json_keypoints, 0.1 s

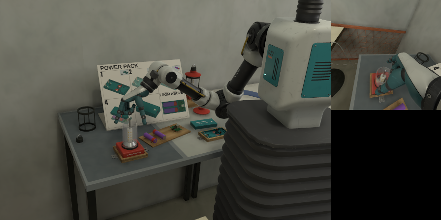R 474 -245 144, 8 42 -91, 98 -19 0, 64, tips 15 -7 125, 15 101 125, 7 44 74, -10 40 66, -22 40 59. Base. Camera 552 778 658, -18 -89 -41, -98 18 4
{"arm": {"points": [464.1, -294.7, 253.0, 432.5, -236.7, 144.3, 514.9, -252.4, 144.4], "thumb": [14.8, -6.9, 124.6], "index": [14.9, 100.5, 125.4], "middle": [6.7, 43.6, 73.8], "ring": [-10.1, 40.2, 65.9], "little": [-21.8, 39.6, 59.0]}, "base": [0.0, 0.0, 0.000]}

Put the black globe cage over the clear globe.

{"arm": {"points": [467.4, -297.5, 300.2, 436.2, -240.7, 190.9, 518.2, -257.7, 190.7], "thumb": [14.9, -7.1, 124.8], "index": [15.0, 100.2, 125.5], "middle": [6.7, 43.6, 73.9], "little": [-20.8, 38.6, 60.0]}, "base": [0.1, 0.0, 0.000]}
